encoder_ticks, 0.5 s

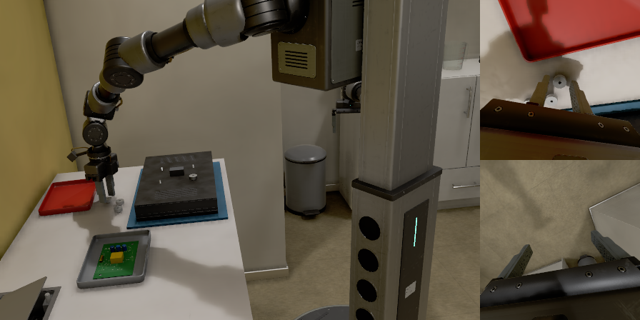R joints 11 10 27 86 20 -101 0, 425 -503 24, 0 0 -100, 74 68 0, 110. L joints 72 31 -124 42 -47 19 -34, 585 461 24, 0 0 -100, 55 -84 0, 38. Torso joints 831. Base. Camera -717 955 645, 73 -57 -37, -63 -77 -6
2170,2158,2352,3030,2271,901,2049,110,2867,2399,634,2523,1512,2261,1666,38,831,0,0,2048

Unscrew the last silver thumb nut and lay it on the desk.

2170,2158,2352,3030,2271,900,2049,110,3032,2506,612,2877,1453,2140,1260,38,831,0,0,2048
